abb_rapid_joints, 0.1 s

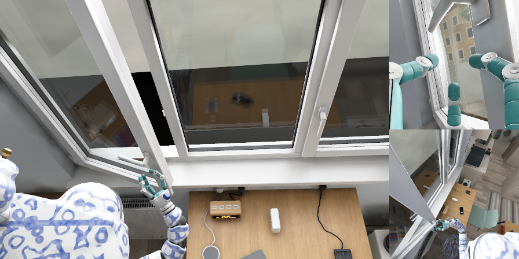R joints 68 -10 2 31 125 -33 54, 434 -215 1292, 68 53 50, 72 -38 -57, 44, tips 0 -31 146, 26 15 146, -26 15 146. Torso joints 833. Camera -214 -609 2613, 55 12 -83, 3 -99 -12
MoveAbsJ [68.5,-9.7,1.9,31.3,125.2,-33.1,54.0], vmax, fine, tool0;
g_MoveTo 44.4;
Set_thumb [0.0,-30.5,146.4];
Set_index [26.0,15.1,146.3];
Set_middle [-25.9,15.1,146.4];
Set_torso [833.2];

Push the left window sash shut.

MoveAbsJ [61.8,-8.3,-0.5,29.6,123.9,-32.3,46.7], vmax, fine, tool0;
g_MoveTo 44.9;
Set_thumb [0.0,-30.0,146.9];
Set_index [26.9,15.3,146.4];
Set_middle [-26.8,15.3,146.4];
